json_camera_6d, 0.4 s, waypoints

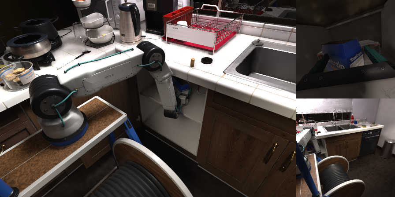R 232 -76 1248, 39 -71 59, 91 20 -36, 110. Camera 1410, -7 -78 -63
{"arm": {"position": [0.232, -0.076, 1.248], "rotation": [-0.135, -0.674, -0.727, 0.911, 0.204, -0.358], "gripper": 0.110}}

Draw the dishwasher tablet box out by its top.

{"arm": {"position": [0.224, -0.075, 1.248], "rotation": [-0.162, -0.683, -0.712, 0.810, 0.320, -0.491], "gripper": 0.110}}
